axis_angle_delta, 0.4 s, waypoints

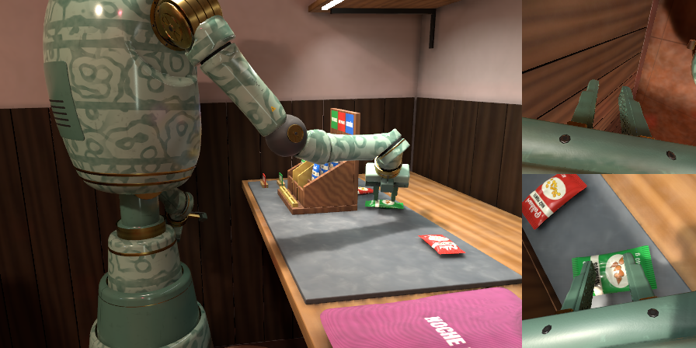R 584 -350 847, 50 37 -78, 59 -80 0, 35. L 205 230 646, 16 58 -80, -57 -61 -56, 26. Base. Camera -414 -1008 1179, 62 75 -22, 77 -64 -2

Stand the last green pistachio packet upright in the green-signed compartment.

right position: -7.7 -12.5 -0.3; rotation: 0.25 0.94 -0.25 0.1
left position: 0.0 0.0 0.0
base: 0.0 0.0 0.0
